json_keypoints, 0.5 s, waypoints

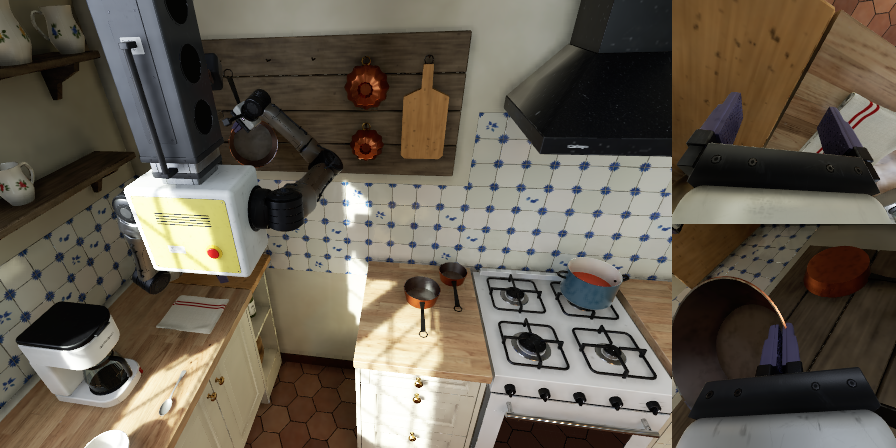R 493 77 760, 36 70 -61, 9 63 77, 3. L 419 243 79, 6 -12 -99, -97 -24 -3, 94. Base. Camera -822 -553 1178, 83 17 -53, 17 -98 -5
{"right": {"points": [450.2, -7.3, 833.7, 491.8, 70.0, 751.1, 493.8, 84.3, 768.7]}, "left": {"points": [411.3, 257.8, 197.6, 363.7, 229.6, 76.8, 474.4, 256.6, 80.7]}, "base": [0.0, 0.0, 0.000]}

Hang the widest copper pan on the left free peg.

{"right": {"points": [470.1, 134.8, 865.3, 539.5, 199.3, 791.0, 547.4, 206.9, 807.7]}, "left": {"points": [411.7, 257.9, 197.9, 364.1, 229.7, 77.1, 474.8, 256.7, 81.0]}, "base": [0.0, -0.1, 0.000]}
